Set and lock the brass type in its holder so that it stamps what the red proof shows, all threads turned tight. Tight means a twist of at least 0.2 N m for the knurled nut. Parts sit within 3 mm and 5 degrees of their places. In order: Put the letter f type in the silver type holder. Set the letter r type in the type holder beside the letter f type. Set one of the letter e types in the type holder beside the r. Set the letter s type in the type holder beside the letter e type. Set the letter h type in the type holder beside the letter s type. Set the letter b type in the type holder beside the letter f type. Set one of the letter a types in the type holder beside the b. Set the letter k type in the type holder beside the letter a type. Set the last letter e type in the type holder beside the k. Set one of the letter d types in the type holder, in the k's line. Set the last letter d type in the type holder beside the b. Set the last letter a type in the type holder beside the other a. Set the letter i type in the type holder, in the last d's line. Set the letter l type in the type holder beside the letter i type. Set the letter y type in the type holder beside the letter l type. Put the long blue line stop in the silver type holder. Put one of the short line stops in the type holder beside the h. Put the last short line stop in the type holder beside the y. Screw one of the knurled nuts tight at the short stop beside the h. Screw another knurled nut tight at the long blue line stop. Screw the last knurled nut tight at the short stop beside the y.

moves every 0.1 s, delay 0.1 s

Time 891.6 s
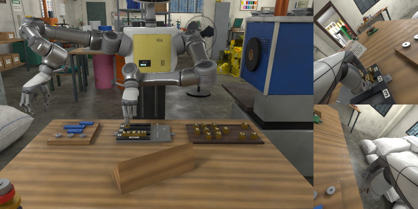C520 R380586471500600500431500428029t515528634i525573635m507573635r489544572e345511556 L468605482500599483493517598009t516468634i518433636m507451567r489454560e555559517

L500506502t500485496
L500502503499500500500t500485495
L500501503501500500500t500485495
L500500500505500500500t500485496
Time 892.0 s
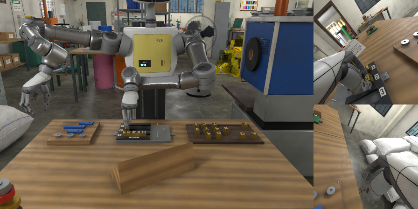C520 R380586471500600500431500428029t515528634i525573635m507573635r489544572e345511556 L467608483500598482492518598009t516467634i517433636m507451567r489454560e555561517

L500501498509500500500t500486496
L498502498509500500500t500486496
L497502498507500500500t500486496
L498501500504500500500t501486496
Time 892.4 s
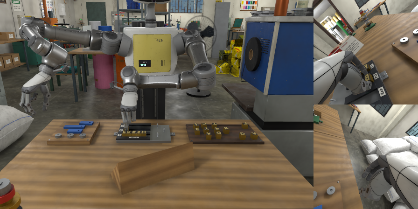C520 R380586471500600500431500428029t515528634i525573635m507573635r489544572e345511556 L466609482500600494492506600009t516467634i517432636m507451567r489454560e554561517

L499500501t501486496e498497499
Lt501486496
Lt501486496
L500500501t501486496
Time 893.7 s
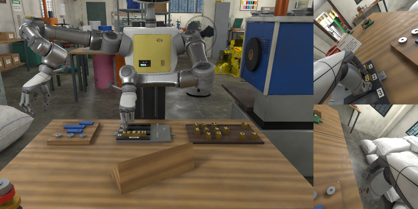C520 R380586471500600500431500428029t515528634i525573635m507573635r489544572e345511556 L466607482500600496492504600014t515470634i517430635m507451567r489454560e553559517

L508481500t500501500m500500501r500500501
L516488500i499499500m500501506r500502505
L531494498r500503507e528496501
L553496496500499500500m500500506r500502507e549495505
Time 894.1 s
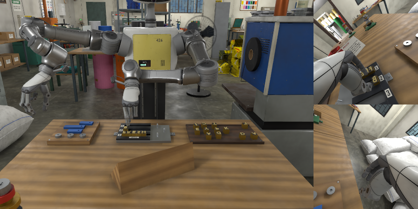C520 R380586471501600500431500428029t515528634i525573635m507573635r489544572e345511556 L475603481500600496492504600014t515471634i517428635m507452573r489456566e560557517

L569496495500498500500m500499504r500501506e563495511
L575496494501498500500m500499504r500500504e567494517
L575496494e566492522
L574496494501498499500m499500502e564491527
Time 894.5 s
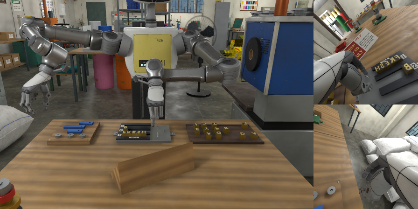C520 R380586471500600500431500428029t515528634i525573635m507573635r489544572e345511556 L507601479500600497490503599015t515471634i517428635m507451577r489457571e589554524

L574497495e562490532
L574498495500498500500m500501502e559487536
L575500494500498500500e554486539
L575500494e549486542
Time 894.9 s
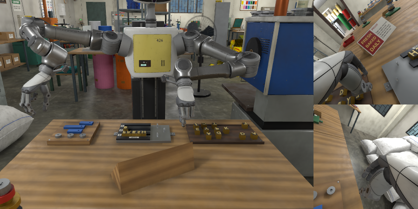C520 R380586471500600500431500428029t515528634i525573635m507573635r489544572e345511557 L534601477500600497487503599014t515471634i517428635m507452579r489457571e614549540

L574501494500498499500m500501501e543485542
L574502495e537484542
L574502494500498500500e533483542
L575503494500498500500
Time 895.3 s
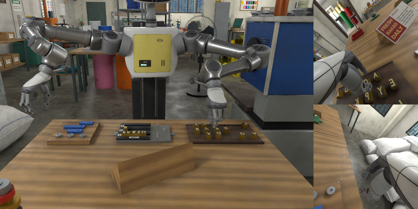C520 R380586471500600500431500428029t515528634i525573635m507573635r489544572e345511557 L566602474500600497485503599014t515471634i517428635m507453580r489457571e631542558

L574504495500498500500
L571504495500498500500
L561503496
L543502497e506492513
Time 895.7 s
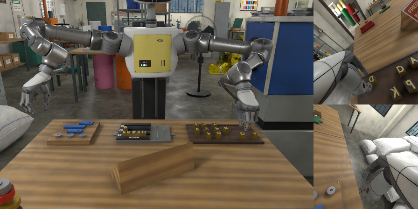C520 R380586471500600500431500428029t515528634i525573635m507573635r489544572e345511557 L595604472500600498483502599014t515471634i517428635m507453580r489457571e639536573

L524501498e502495504
L509500500e500497499
Le499500497
L500498501
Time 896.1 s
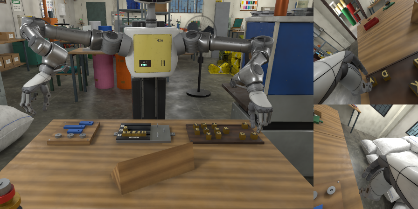C520 R380586471500600500431500428029t515528634i525573635m507573635r489544572e345511556 L602604471500600498483502598014t515471634i517428635m507453580r489457571e639534575

hold
L500503501500499500500
L500508500
L500513500500499500500
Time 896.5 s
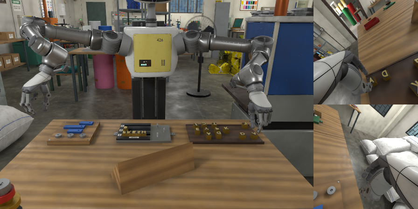C520 R380586471500600500431500428029t515528634i525573635m507573635r489544572e345511556 L602606471500600498482502598014t515471634i517428635m507453580r489457571e639535574

L500514501
L500511501
L500506501
L500503501
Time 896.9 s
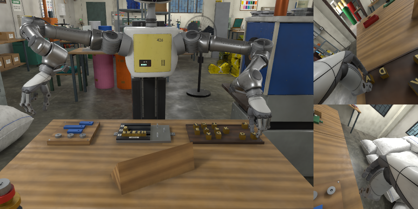C520 R380586471500600500431500428029t515528634i525573635m507573635r489544572e345511556 L602611471501600498482502598014t515471634i517428635m507453580r489457571e639539574

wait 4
Lt500499500
Lt501496500i500504500
hold
Lt501496500i500504500
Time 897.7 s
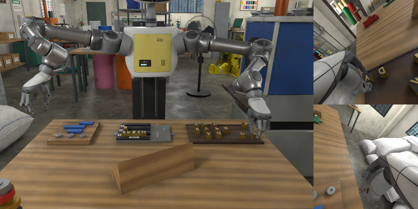C520 R380586471500600500431500428029t515528634i525573635m507573635r489544572e345511556 L602611471501600498482502598011t515469634i517430635m507453580r489457571e639539574

Lt500499500i500502500
L500498501t500494498i501507498m500500499r500500499
L500495501t501488497i502512496m500500496r500500497
L500489501t501487496i502514496
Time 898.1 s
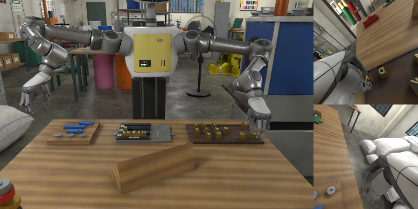C520 R380586471500600500431500428029t515528634i525573635m507573635r489544572e345511556 L602610471500600498482502598009t516468634i517432635m507453578r489457569e639539574

L499480501t501486496m500500496r500500497
L496474501t501486496m500500497r500500497
L489480502t501487496i502513496m500500497r500500497
L478490504t501487497m500500497r500499497
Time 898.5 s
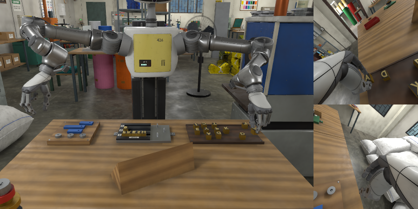C520 R380586471500600500431500428029t515528634i525573635m507573635r489544572e345511556 L599602471501600497481503598008t516467634i517432635m507453574r489456565e639535574

L459495505499501499500t501487497m500500497r500499497
L440496507498502499500t501487497m500500497r500499497e488512475
L430495508497502500500t501487496m500500497r500499497e483515468
L429495508498502500500t501487496m500499498r500499498e478519464
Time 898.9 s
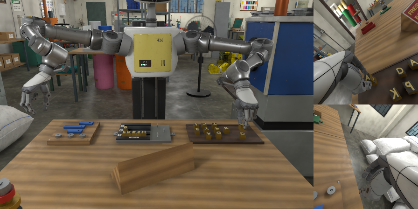C520 R380586471500600500431500428029t515528634i525573635m507573635r489544572e345511556 L581601473501600495483505598008t516467634i517432635m507453570r489455562e635539565

L430496508498502500500t501487496m500499498r500499499e474518461
L430497509498502500500t501487496m500499499r500499499
L430498509498502500500t501487496m500499499
L430498508498502500500t501487496e457519457
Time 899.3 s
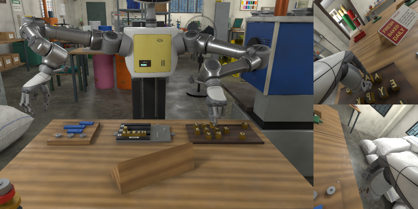C520 R380586471500600500431500428029t515528634i525573635m507573635r489544572e345511556 L551600476502600492486508599009t516467634i517432635m507452568r489454560e622548548

L431499508498502500500t501487496e453518459
L431500509498502500500t501487496e448517461
L431501509498502500500t501487497e445515464
L431502509498502500500t501487497e441513467
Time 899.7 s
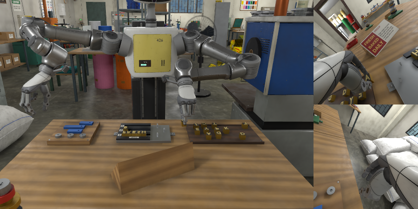C520 R380586471500600500431500428029t515528634i525573635m507573635r489544572e345511556 L517600479502599489488511599009t516467634i517432635m507451568r489454560e601555531

L430503508498502501500t501487496e438513472
L431503508497502501500t501487496e436511477
L433503509497502500500t501487496e436509482
L438503509498502500500t501487496e440507487
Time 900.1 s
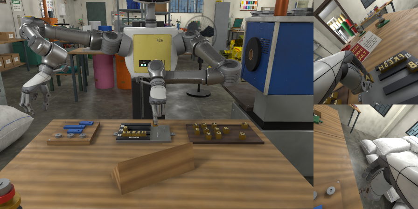C520 R380586471500600500431500428029t515528634i525573635m507573635r489544572e345511556 L491601481501599486491514599009t516467634i517432635m507451568r489454560e573559520

L454502507498502501500t501487496e455505493
L472501504t501487496e472503497
L488500502t501487496
Lt501487496
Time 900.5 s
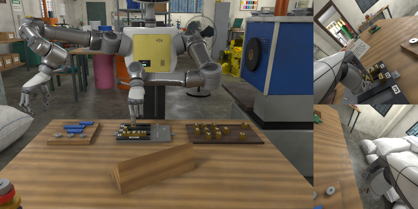C520 R380586471500600500431500428029t515528634i525573635m507573635r489544572e345511556 L473603483501599484493516598009t516467634i517432635m507451568r489454560e560561518

Lt501487497
Lt501487497
L501500501t501487496
L502506501499501502500t501487496
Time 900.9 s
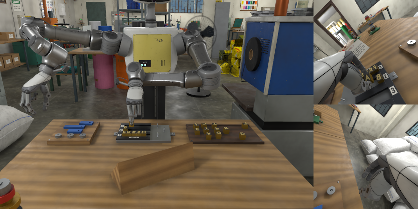C520 R380586471500600500431500428029t515528634i525573635m507573635r489544572e345511556 L473603483500599484493516598009t516467634i517432635m507451568r489454560e560561518

L502512500499501503500t501487496
L502512500499501502500t501487496
L501507501t501487496
L500503503t501487496
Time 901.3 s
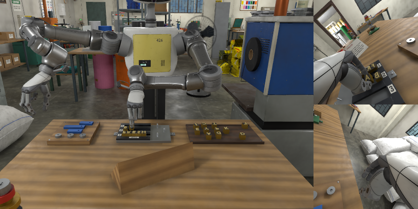C520 R380586471500600500431500428029t515528634i525573635m507573635r489544572e345511556 L473608482498598482494517598009t516467634i517432635m507451568r489454560e562564519

L500501504501500501500t501487496
L500501501504500501500t501487497
L500501499507500500500t501487497
L499501498509500500500t501487497
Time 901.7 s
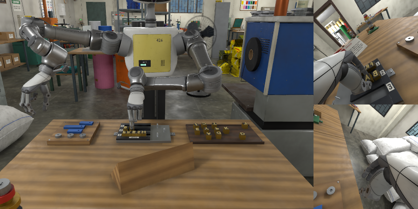C520 R380586471500600500431500428029t515528634i525573635m507573635r489544572e345511556 L473609483497599486493514599009t516467634i517432635m507451568r489454560e562565520

L498502497509500500500t501487496e494494497
L497501499
L498500500
L500500501500500500500
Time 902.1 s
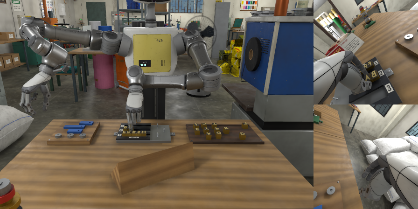C520 R380586471500600500431500428029t515528634i525573635m507573635r489544572e345511556 L471610482497600496493504600009t516467634i517432635m507451568r489454560e560563519

hold
hold
Lt501491498i501510497
Lt500497499i500504499
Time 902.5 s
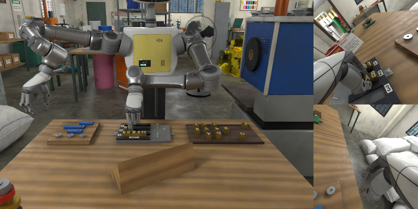C520 R380586471500600500431500428029t515528634i525573635m507573635r489544572e345511556 L471610482497600496493504600009t516467634i517432635m507451568r489454560e560563519

Lt500501500i500499500
hold
L500497501t500501500
L501493501t500502500i500500499
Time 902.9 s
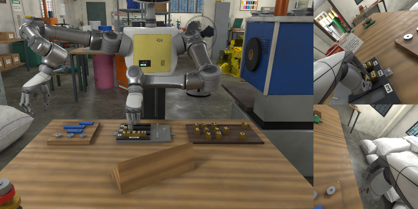C520 R380586471500600500431500428029t515528634i525573635m507573635r489544572e345511556 L471609482497600496493503600012t515468634i517430636m507451568r489454560e560563519

L503485501t500502500i500499500
L506480501
L512484501m500501504r500501503
L522491501500499500500m500501506r500501506
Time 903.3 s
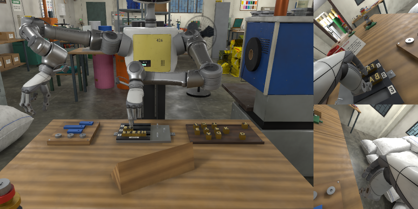C520 R380586471500600500431500428029t515528634i525573635m507573635r489544572e345511556 L474603482497600496493504600014t515470634i517428636m507452569r489454561e563561518

L544495501500498500500m500500506r500501507e538496506
L564495502501497499500m500503505r500501506e556495512
L574495502501497499500m500502505r500501505e565494519
L575495502501497499500e565493524
